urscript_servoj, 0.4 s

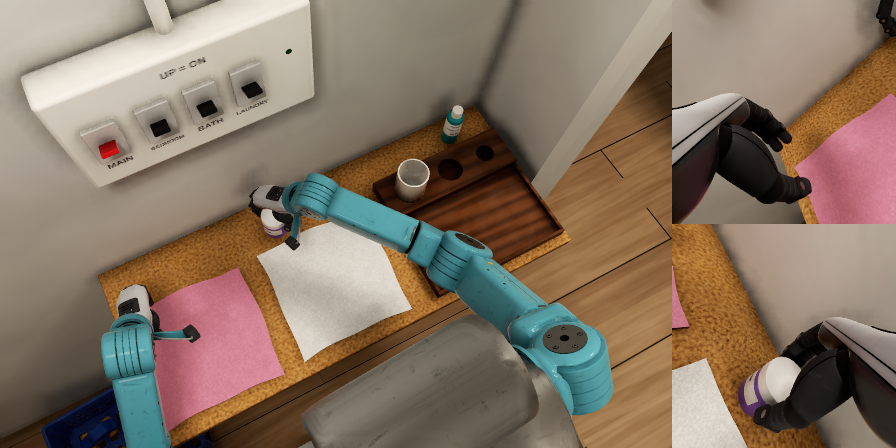R joints 53 7 -48 69 30 -62 12, 600 -24 55, 0 1 -100, 87 49 1, 54, tips 16 11 125, 21 80 126, 4 79 126. L joints 26 23 -5 125 20 -103 17, 475 267 164, 0 0 -100, -100 0 0, 46, tips 15 -16 125, 21 -78 125, 4 -77 125. Torso joints 323. Base. Camera 86 98 1214, 35 -19 -92, -46 -89 0
servoj([0.9289, 0.1304, -0.8368, 1.2102, 0.5291, -1.0860, 0.2150]) # right
rq_move(112) # right
set_thumb([0.016, 0.011, 0.125]) # right
set_index([0.021, 0.080, 0.126]) # right
set_middle([0.004, 0.079, 0.126]) # right
servoj([0.4503, 0.3941, -0.0887, 2.1822, 0.3540, -1.8031, 0.2998]) # left
rq_move(132) # left
set_thumb([0.015, -0.016, 0.125]) # left
set_index([0.021, -0.078, 0.125]) # left
set_middle([0.004, -0.077, 0.125]) # left
set_torso([0.323])
set_base([0.000, 0.000, 0.0000])

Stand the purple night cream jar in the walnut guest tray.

rq_move(174) # right
set_thumb([0.018, 0.049, 0.115]) # right
set_index([0.020, 0.053, 0.119]) # right
set_middle([0.004, 0.064, 0.121]) # right
rq_move(131) # left
set_index([0.021, -0.077, 0.126]) # left
set_middle([0.004, -0.078, 0.126]) # left
